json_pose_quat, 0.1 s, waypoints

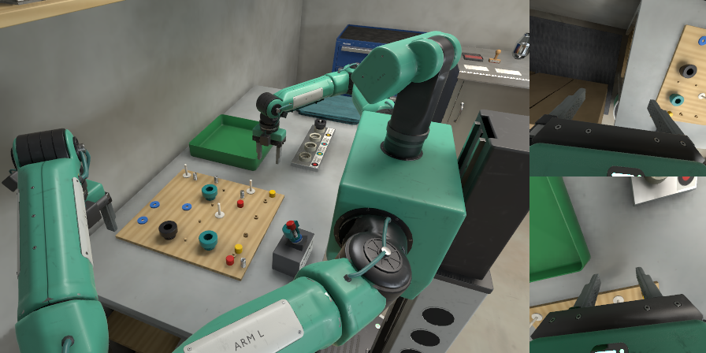R 449 -339 93, -1 0 -100, -100 6 1, 63. L 571 340 278, 1 0 -100, 0 -100 0, 110. Camera 118 619 767, 27 -75 -60, -94 -35 2
{"right": {"position": [0.449, -0.339, 0.093], "rotation": [0.006, 0.687, -0.726, -0.004], "gripper": 0.063}, "left": {"position": [0.571, 0.340, 0.278], "rotation": [0.001, -1.000, 0.000, -0.005], "gripper": 0.110}}

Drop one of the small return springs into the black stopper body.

{"right": {"position": [0.462, -0.285, 0.092], "rotation": [0.004, 0.686, -0.727, 0.000]}, "left": {"position": [0.570, 0.339, 0.278], "rotation": [0.000, -1.000, 0.000, 0.001]}}
